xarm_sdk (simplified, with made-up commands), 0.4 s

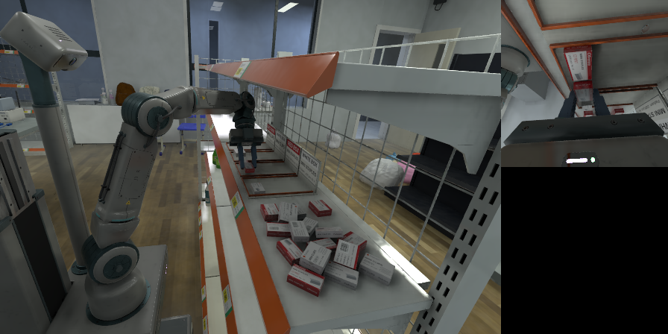R 458 156 987, 1 -60 -80, 100 0 0, 30. Base. Camera 290 -561 1280, 22 90 -38, 98 -21 5
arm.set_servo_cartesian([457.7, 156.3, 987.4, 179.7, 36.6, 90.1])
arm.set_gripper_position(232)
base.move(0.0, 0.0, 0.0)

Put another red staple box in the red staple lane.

arm.set_servo_cartesian([457.2, 159.2, 979.8, 179.8, 36.6, 90.1])
arm.set_gripper_position(170)
